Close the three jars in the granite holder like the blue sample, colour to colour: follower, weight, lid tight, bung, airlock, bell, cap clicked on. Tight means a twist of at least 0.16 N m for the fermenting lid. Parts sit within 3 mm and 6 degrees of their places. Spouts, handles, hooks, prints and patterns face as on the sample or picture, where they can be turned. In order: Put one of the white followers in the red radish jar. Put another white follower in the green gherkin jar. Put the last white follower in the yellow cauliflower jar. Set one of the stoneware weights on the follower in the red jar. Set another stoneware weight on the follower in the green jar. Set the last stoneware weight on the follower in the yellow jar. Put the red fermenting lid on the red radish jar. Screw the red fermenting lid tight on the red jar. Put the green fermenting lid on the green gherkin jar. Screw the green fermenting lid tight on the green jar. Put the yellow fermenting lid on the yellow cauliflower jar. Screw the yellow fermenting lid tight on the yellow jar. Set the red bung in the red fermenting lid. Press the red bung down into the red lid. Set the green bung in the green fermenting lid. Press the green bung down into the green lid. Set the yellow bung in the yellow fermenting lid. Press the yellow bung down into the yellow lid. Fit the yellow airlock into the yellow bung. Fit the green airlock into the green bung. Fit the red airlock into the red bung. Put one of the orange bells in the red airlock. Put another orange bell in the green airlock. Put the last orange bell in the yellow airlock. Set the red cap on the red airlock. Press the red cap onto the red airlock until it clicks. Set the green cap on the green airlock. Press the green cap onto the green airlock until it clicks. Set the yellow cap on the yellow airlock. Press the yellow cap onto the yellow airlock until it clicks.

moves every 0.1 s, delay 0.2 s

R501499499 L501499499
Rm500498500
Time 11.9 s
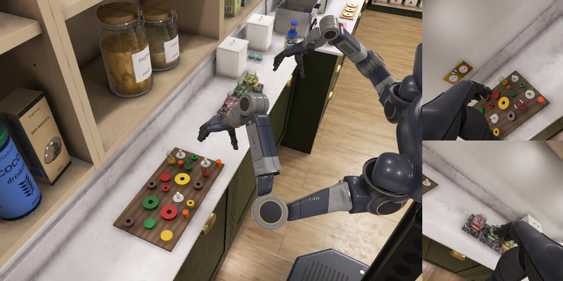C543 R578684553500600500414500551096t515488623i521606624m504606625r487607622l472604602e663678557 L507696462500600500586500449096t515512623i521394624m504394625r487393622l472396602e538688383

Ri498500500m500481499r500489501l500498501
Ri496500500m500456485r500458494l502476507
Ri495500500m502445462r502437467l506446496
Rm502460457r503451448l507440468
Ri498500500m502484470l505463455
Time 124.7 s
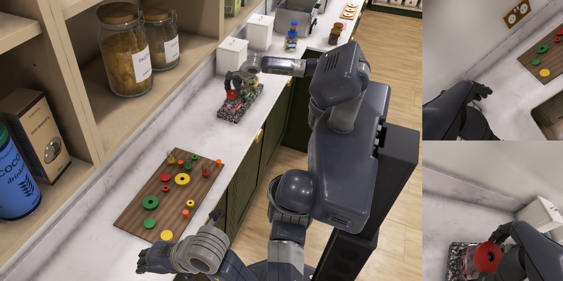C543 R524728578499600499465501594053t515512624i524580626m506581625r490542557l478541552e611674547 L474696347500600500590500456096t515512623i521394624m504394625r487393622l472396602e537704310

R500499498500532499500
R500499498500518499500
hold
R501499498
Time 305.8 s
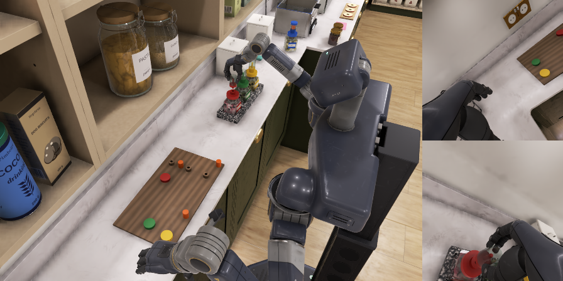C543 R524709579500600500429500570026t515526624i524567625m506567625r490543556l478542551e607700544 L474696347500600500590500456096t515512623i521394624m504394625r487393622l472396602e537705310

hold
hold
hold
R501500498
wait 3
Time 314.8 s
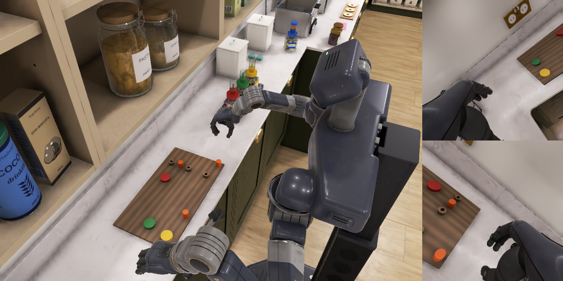C543 R510734505500600500409500541034t515522625i524572625m506571626r490541566l478539560e589718535 L474696347500600500590500456096t515512623i521394624m504394625r487393622l472396602e537705310

R497511475499496501500
R499506486
R500502495500499500500
hold
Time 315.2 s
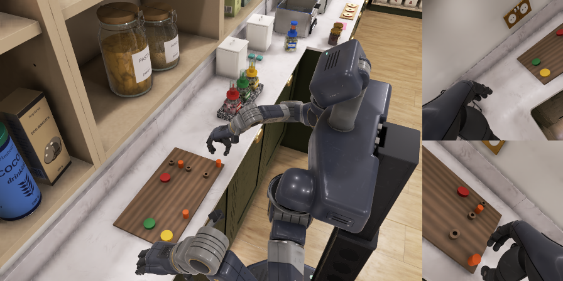C543 R507740491500600500406500535034t515522625i524572625m506571626r490541566l478539560e583721532 L474696347500600500590500456096t515512623i521394624m504394625r487393622l472396602e537705310

hold
hold
hold
R502500501
hold
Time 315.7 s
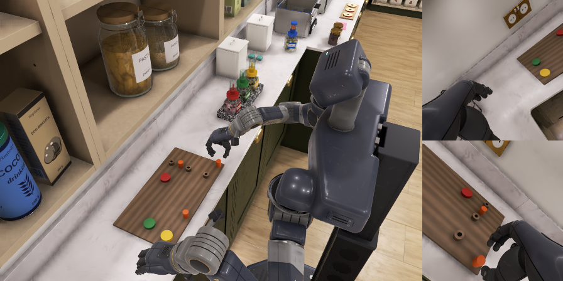C543 R507741490500600500406500534034t515522625i524572625m506571626r490541566l478539560e583721532 L474696347500600500590500456096t515512623i521394624m504394625r487393622l472396602e537705310

R501500501
hold
hold
R502504500
R502510500
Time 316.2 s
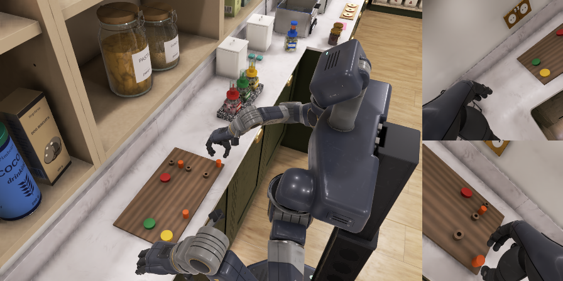C543 R507741491500600500406500534034t515522625i524572625m506571626r490541566l478539560e583721532 L474696347500600500590500456096t515512623i521394624m504394625r487393622l472396602e537705310

R501517500
R501521500
R502518500
R502512501t500504500i499496500m500495500
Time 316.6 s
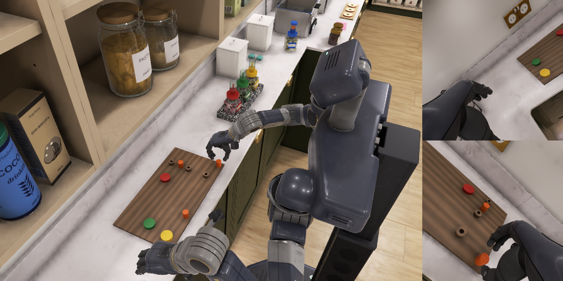C543 R507748490500600500406500534034t515522625i524572625m506571626r490541566l478539560e587724531 L474696347500600500590500456096t515512623i521394624m504394625r487393622l472396602e537705310

Rt500505500
R501501500i500496500m500494500
Rt500505500i500496500m500494500
Rt500505500i500496500m500494500
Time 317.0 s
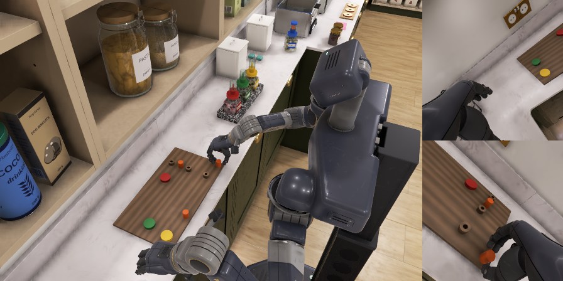C543 R507751491500600500406500534026t515526625i523568625m506566626r490541566l478539560e589726530 L474696347500600500590500456096t515512623i521394624m504394625r487393622l472396602e537705310

Rt500505500i500496500m500494500
Rt500502500i500496500m500497500
Rt500500499i500496500m500500499
Ri500495500
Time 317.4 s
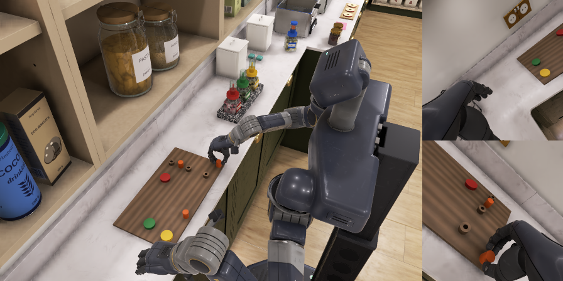C543 R507751490500600500406500534017t515529625i524563625m506561626r490541566l478539560e589726530 L474696347500600500590500456096t515512623i521394624m504394625r487393622l472396602e537705310

Ri500495500
Rt501506499i500499499m500497499
R501499501t501510498m500495499r500500497l501500498
R501493501t501508499m500497499e496495504
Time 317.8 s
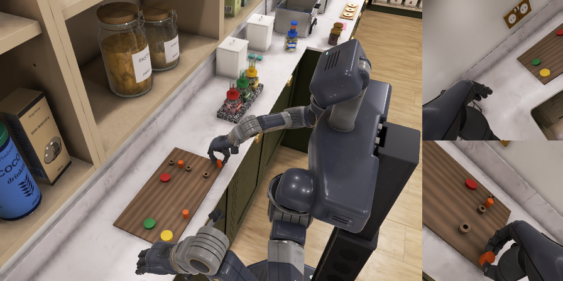C543 R507751490500600500406500534017t515528624i524560626m506561625r490541566l478539560e589726530 L474696347500600500590500456096t515512623i521394624m504394625r487393622l472396602e537705310

R501486502500501500500i499497499m500496499r500500497l501500497
R503478511500502500500t501507498i499496499r500500497
R506473523500503500500t501508498m500495498r500500497l500500498
R509473535500505500500r500500497l500500498
